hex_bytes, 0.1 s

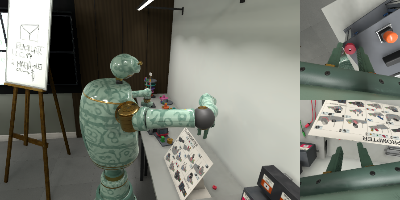R 329 560 965, 0 100 0, -52 0 85, 34. L -2 761 1695, 0 100 0, 90 0 -45, 35. Base. Camera 919, 1 35 94, 100 -4 0

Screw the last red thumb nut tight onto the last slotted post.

800800800800800800B038007FE7A1800800800AF8800800800
